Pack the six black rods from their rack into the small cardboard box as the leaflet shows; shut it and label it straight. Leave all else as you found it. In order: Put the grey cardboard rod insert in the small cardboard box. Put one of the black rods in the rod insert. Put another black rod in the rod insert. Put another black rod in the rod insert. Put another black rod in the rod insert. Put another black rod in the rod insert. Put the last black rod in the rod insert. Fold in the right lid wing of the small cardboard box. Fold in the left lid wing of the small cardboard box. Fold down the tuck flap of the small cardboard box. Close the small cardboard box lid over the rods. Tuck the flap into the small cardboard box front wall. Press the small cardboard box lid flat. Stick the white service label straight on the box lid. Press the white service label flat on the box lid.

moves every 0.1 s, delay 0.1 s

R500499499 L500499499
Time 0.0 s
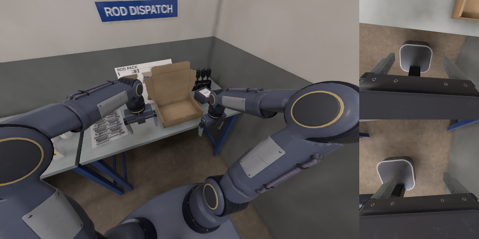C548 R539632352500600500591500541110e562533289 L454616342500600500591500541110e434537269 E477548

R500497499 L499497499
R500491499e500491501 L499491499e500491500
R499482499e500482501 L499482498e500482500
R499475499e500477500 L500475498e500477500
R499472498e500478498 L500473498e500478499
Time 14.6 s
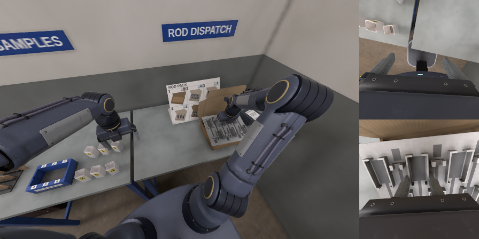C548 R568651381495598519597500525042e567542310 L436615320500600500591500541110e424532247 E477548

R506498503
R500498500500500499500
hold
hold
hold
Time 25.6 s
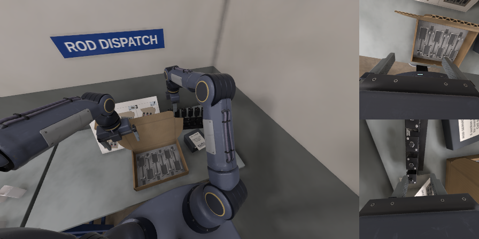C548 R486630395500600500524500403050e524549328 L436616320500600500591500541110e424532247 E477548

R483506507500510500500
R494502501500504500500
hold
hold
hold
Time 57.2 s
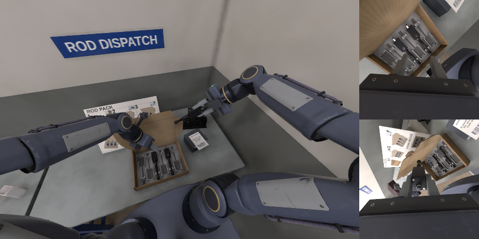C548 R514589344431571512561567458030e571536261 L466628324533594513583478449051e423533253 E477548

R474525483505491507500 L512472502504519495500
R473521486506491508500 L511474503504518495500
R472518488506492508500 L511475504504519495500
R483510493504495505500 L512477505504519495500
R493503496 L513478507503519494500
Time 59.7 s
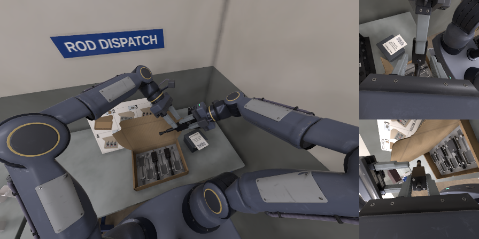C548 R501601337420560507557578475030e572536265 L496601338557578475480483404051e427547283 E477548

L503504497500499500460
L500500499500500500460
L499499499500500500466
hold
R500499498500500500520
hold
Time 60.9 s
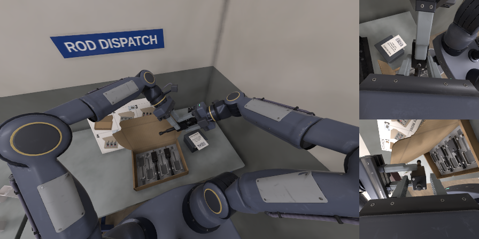C548 R501601337420560507557578474050e572536264 L498603337557578475480483403034e428547283 E477548

R525481498500501499500 L493503498500499500500
R530482508498505496500 L490505495500493502500
R527491519494509493500 L488507490500487504500
R516502526492512491500 L485508488499483506500
R505510528493513490500 L484510487498482507500
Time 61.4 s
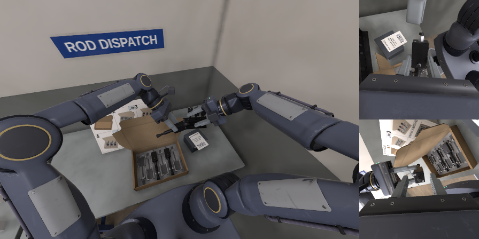C548 R512595341424564509559574468050e572537261 L494606336557580480490483402034e425545279 E477548

R500514529493514490500 L484511487498481507500
R501514528493514491500 L485511487498481507500
R502514528493514491500 L484512488498481506500
R501514529493514490500 L483514489498481506500
R501515529492514490500 L483515490497481506500
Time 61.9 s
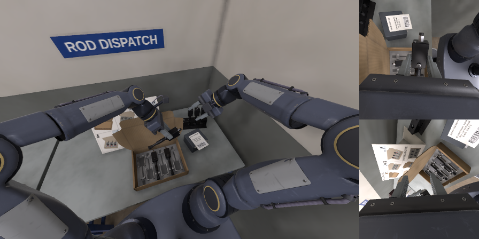C548 R513602356439578516559558444050e567533273 L486612330551586495525480405034e423538266 E477548

R501515530492514490500 L482516491497480506500
R502514529493513490500 L482516492497480506500
R501513527493513491500 L481516493496481506500
R501513527493514491500 L480517494496481506500
R502513527493513491500 L481518495496482505500
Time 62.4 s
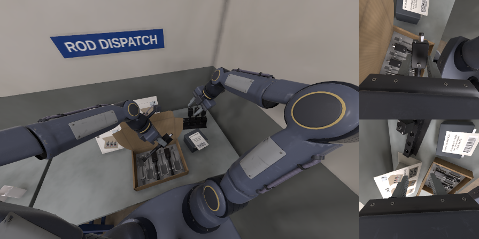C548 R514610371458589517552539424050e561533290 L477621326542591507558479421034e424534257 E477548

R502514528493514490500 L480519496496481506500
R501514527493514490500 L480518497495481506500
R501513527493514490500 L480518497495481505500
R502513527493513490500 L479518497495481505500
R502513528492514490500 L479519497495481505500
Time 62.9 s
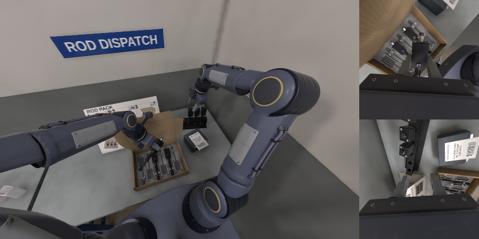C548 R514617386478597512537520409050e552537308 L467630324530595511582480447034e426533255 E477548

R502513527493514491500 L479519498495481506500
R501513526493513491500 L479518498495481506500
R502515524493512491500 L478518498495481506500
R501521517495509493500 L478518498495481505500
R501525509498505496500 L479518498495481505500
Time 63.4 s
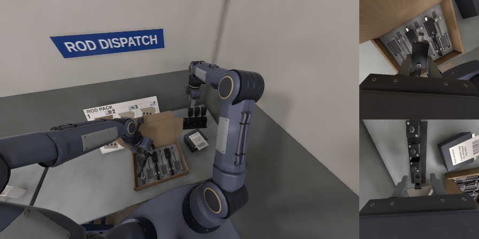C548 R515625400496600502516502401050e538546326 L457641323517598510597485480034e429534259 E477548

R500517502 L479518498495481505500e514503514
R500506500 L479518499495481505500
L476519499495479506500
R500499499500500500500 L476522499494479506500
L482526500495484505500
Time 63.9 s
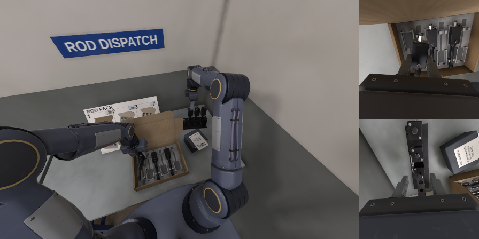C548 R515632403500600500512500401050e535550330 L445651323505600505599494516034e436536266 E477548

L488529500497490503500
L494518499499496501500
L498506498
hold
hold
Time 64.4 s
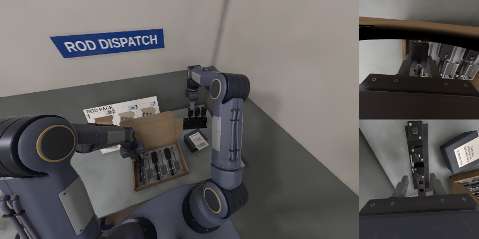C548 R515632403500600500512500401050e535550330 L440661323501600500595500532034e439540275 E477548

hold
hold
hold
L500498499
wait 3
R499509499500503500500 L500510499501499501500
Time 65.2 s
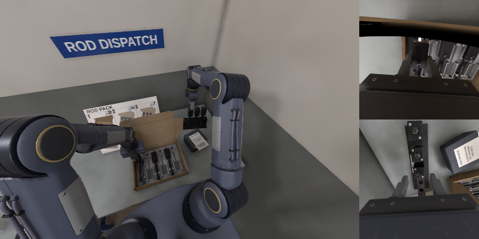C548 R515632403500600500512500401050e535550330 L440661323501600500595499531034e439540275 E477548

R499518499500505500500 L499521499
R500521499500505500500 L499523498
R500516499 L499518498
R500513498 L500514498
R499513498 L500513499
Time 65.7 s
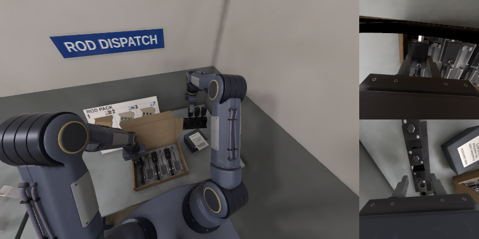C548 R515639403500600499506499400050e534552332 L440669323500600501595500532034e440544281 E477548

R500513498 L500513499
R500512499 L500512499
R500507499 L500508498
L500502499
hold
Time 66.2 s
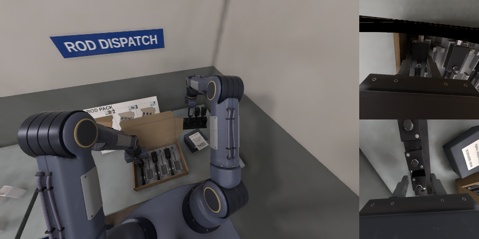C548 R515646403500600500506500400050e534554334 L440676323500600501595500532034e440548286 E477548

R499499499501500500460
R500499499501500500460
R500499498500500500460
hold
R499499499500500500460
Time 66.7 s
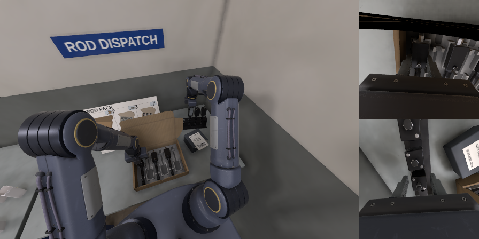C548 R515646403500600500506500400043e534553334 L440676323500600501595500532034e440548286 E477548

R500499499500500500470
R500497499
R500485499
R499472499
R499465499
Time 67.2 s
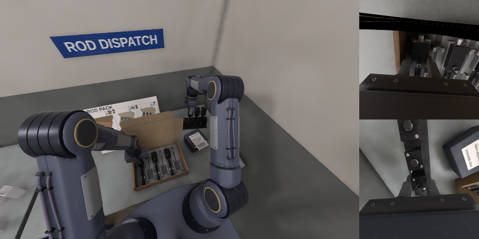C548 R515644403500600500506500400030e534553333 L440676323500600501595500532034e440548286 E477548

R499467498
R500479499
R500491499
hold
hold
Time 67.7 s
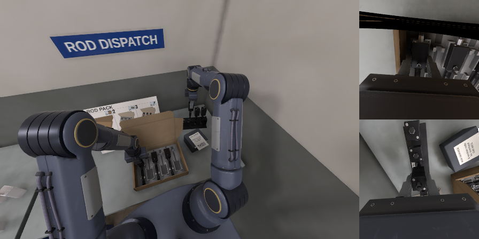C548 R515632403500600500506500400030e534550330 L440676323500600501595500532034e440548286 E477548

R500484494501498501500 L500500499500500500510
R500470488501496502500 L500500499500500500506
R500470476502491504500
R501483466503487506500
R504489461503486506500
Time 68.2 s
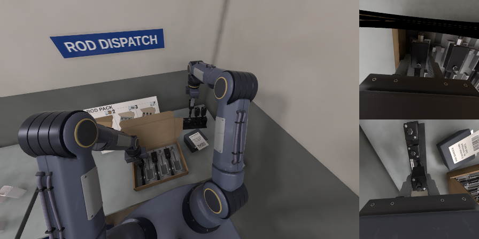C548 R515624398497600501512502401030e538545324 L440676323500600501595500532043e440548286 E477548

R505489462503486506500
R506490463503486506500
R506491464502486505500 L500497499
R506491464502486505500 L500483499
R506490463503486505500 L500468499500500500511
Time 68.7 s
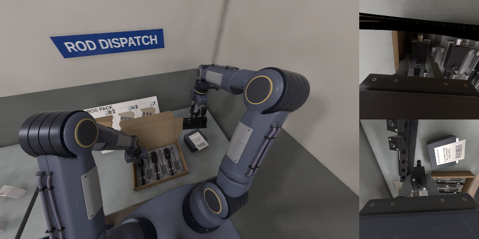C548 R518619380485599505536510407030e551536307 L440676323500600501595500532040e440548286 E477548

R505490463503486506500 L503458497500498499500
R503490464503486507500 L508458496499495499500
R501490466504486508500 L513461495498492498500
R499490467505486508500 L517466495498490497500
R495490470506486509500 L518469494498490496500
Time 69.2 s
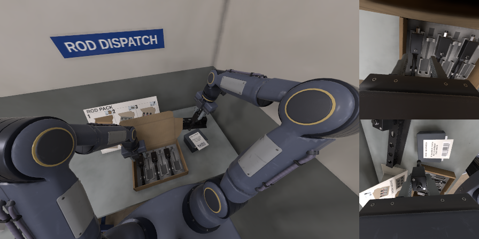C548 R521615362473596505556520420030e561533289 L443657322501600500592499538051e440538272 E477548

R491490473506487510500 L518470494497490496500
R489489476507488511500 L518470494496490495500
R486489478508488512500 L518469494496490495500
R483489481508488513500 L518468495496490495500
R482490483508488513500 L517469496496490495500
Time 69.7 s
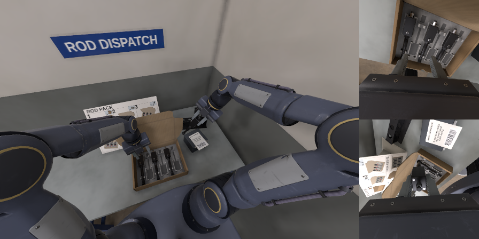C548 R517610349454588508567541438030e568534274 L452641320509599496584495554051e440533262 E477548

R481490485509489514500 L517468499495489495500
R480490485509490514500 L517468500495489495500
R479489486509490514500 L518468501494489495500
R479489486509489514500 L517469503494488494500
R481489485509489513500 L517470505493488494500
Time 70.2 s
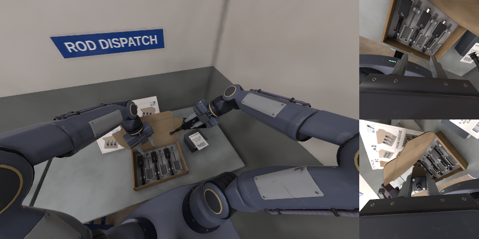C548 R507605342432573509564565459030e572536267 L461625320519598490571493570051e440532257 E477548

R483489485509490512500 L518469508492487494500
R490493490505494508500 L519472510492488494500
R496497495 L519474512492487494500
R499499498 L520476513491487494500
L521478514490488493500
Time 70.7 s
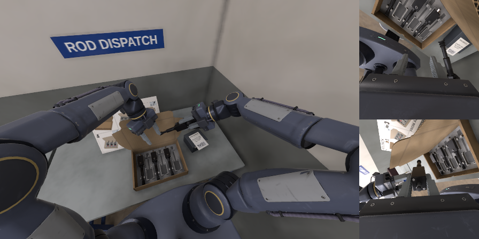C548 R500602337420560506557578475030e574537266 L471610325532593483553497585051e442533261 E477548

L522480515491488493500e512509520
L523482516491488494500e512509520
L524482516491488494500e510510520
L524482517490487494500
L524482516490487494500
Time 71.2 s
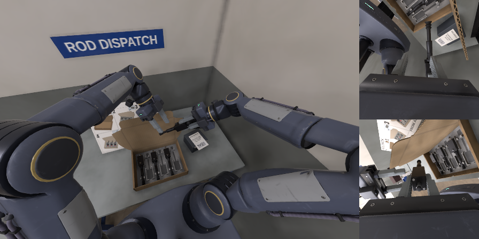C548 R500602337420560506557578475030e574537266 L482600334546585477533507594051e447537271 E477548

L522483514492489494500
L514489508495493496500
L506495502
hold
hold
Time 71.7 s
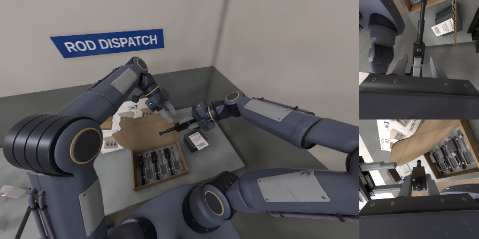C548 R500602337420560506557578475030e574537265 L491594340556579475519517597051e449541277 E477548

hold
hold
L499500498
hold
L499500498
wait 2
L499499498
L502504496
L508513494
L513520492500500499500
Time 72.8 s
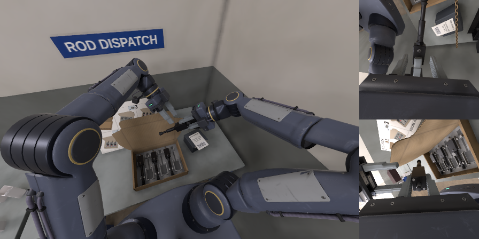C548 R500602337420560506557578475030e574537265 L492595340556579475519517597051e449541277 E477548

L514521491
L510517492
hold
hold
L500499499
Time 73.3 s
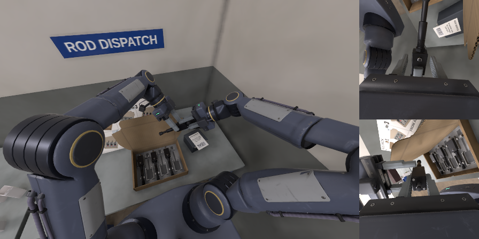C548 R500602337420560506557578475030e574537265 L497603337557578475519517597051e451541276 E477548

L500500498501500500460
L500499498501501500460
L499499498500500500460
hold
L499499499500500499460
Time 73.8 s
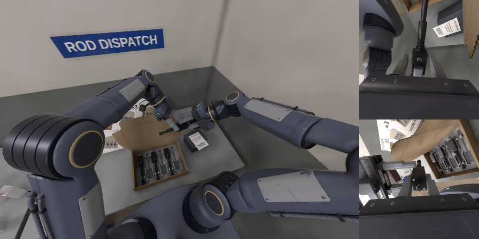C548 R500602337420560506557578475030e574537265 L497603337557578475520517597041e451541276 E477548

L499499498500500499466
R500499498501500501500
hold
R500499499501500501520
hold
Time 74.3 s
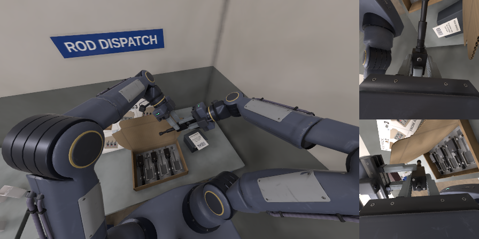C548 R500602337420560506557578475030e574537265 L497603337557578475519516597034e451540276 E477548

hold
hold
hold
R499499498
R506494497500500500500 L498500499
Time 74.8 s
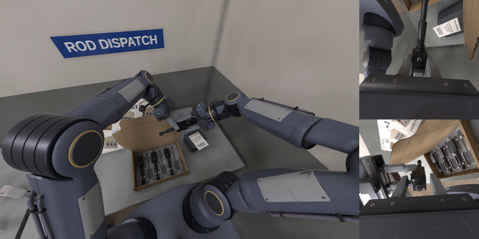C548 R500602337420560507557579475050e574537265 L497603337558578475520517597034e451541276 E477548

R519484496 L495502499
R530480502498503498500 L494505496503503502500
R532486513496508494500 L496506490506507504500
R525497523493511492500 L499507485509510505500
R516506529492513491500 L500510483510512506500
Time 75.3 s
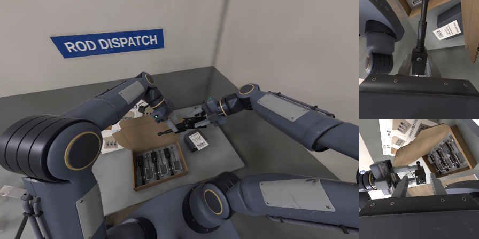C548 R512596340424564510558575468050e575538261 L495606335553581476525512596034e451540275 E477548

R508513529492513490500 L500513484510513506500
R505514529493514490500 L500515486510513506500
R505514529493514490500 L499518488509514506500
R506514529493514491500 L498521490509514506500
R507515530492514490500 L498524491508514506500
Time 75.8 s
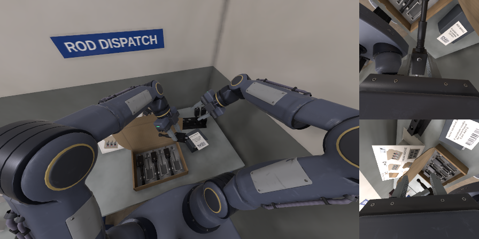C548 R516602356439578516560558445050e568534272 L495614329538590479546500589034e453537269 E477548

R507514530492514490500 L498526491508514505500
R506514530493514490500 L498528491507515505500e511501499
R506514528493514490500 L498528491507515505500
R506513527493513490500 L498528492507514505500
R506513527493513491500 L498529492507514505500
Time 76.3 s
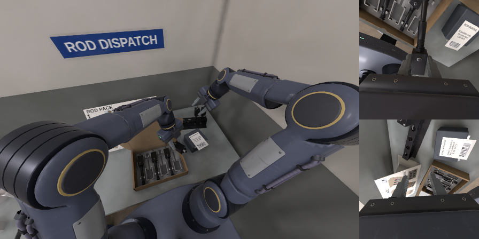C548 R520610372458589517552539424050e561533288 L495628325525595483568495573034e457537268 E477548

R506513528493514491500 L497530492507515505500
R507513527493514490500 L498528492507514505500
R507513528493514490500 L499527492507514506500
R506513528493513490500 L498526494508514506500
R506514528492513490500 L498527498508515506500
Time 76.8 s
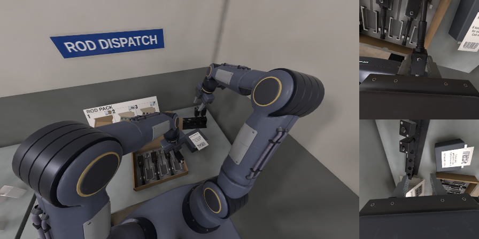C548 R523617387477597513537521409050e553535305 L494644321512599490585495553034e462539269 E477548

R507514528492514490500 L497528503508516507500
R506513527493514490500 L497529506507514507500
R506512526494513491500 L498530505505509505500
R504517521495511492500 L499525503503505502500
R503524513496507495500 L499512501
